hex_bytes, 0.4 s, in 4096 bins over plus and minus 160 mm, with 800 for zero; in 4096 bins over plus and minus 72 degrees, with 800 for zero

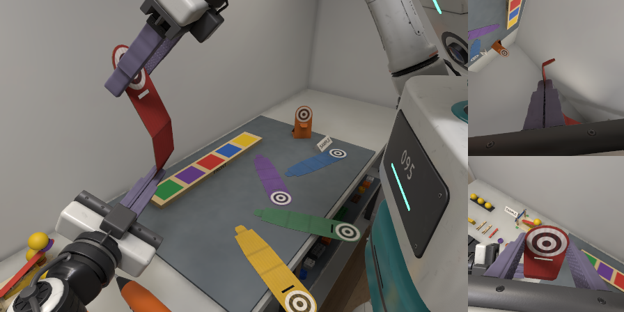R -155 137 438, -69 70 16, 23 0 97, 67. L -141 310 427, 22 0 97, -82 -54 19, 0. Base. Camera 1412, 0 53 84, 100 1 0

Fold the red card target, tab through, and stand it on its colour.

5DF8087C68037FE8058678037FF806802800CE2FEF800800800
